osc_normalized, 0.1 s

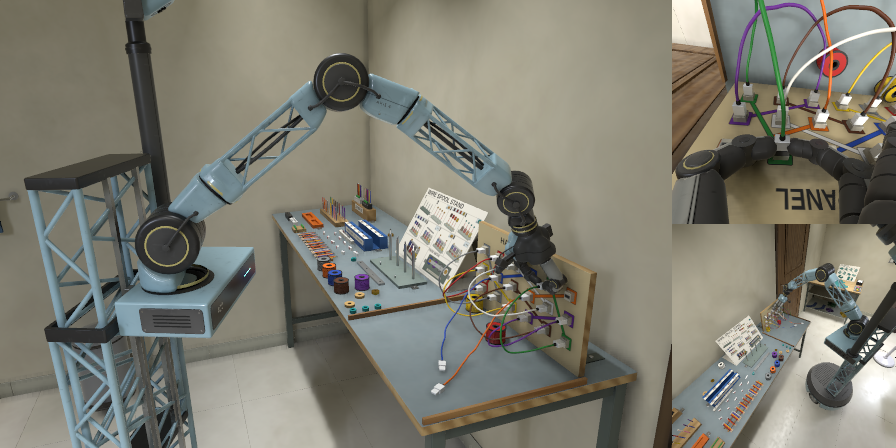R 920 189 194, 35 21 -91, -47 88 3, 11, tips 0 -21 157, 30 126 156, 0 14 160, -30 126 156. Base. Camera 555 -996 719, -12 95 -29, 99 11 -4

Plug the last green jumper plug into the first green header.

[-0.001, -0.007, 0.000, 0.000, 0.000, 0.000, 1.00, 0.000, -0.028, 0.013, 0.000, 0.000, 0.000, 0.000, 0.044, 0.025, 0.000, 0.000, 0.000, 0.001, 0.000, 0.001]
